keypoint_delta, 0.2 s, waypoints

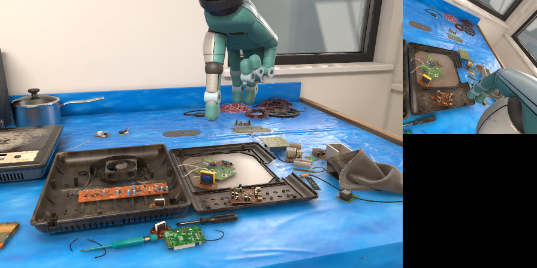R 46 130 556, 0 100 -1, 47 1 88, 104, tips 18 -5 148, 28 116 149, 7 118 149, -12 48 78, -26 46 71. Camera 405, 0 32 95, 100 0 0

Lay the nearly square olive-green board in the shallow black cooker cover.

R527524571511501503490498503t499503500i500499500m500498500r500500499l500500499
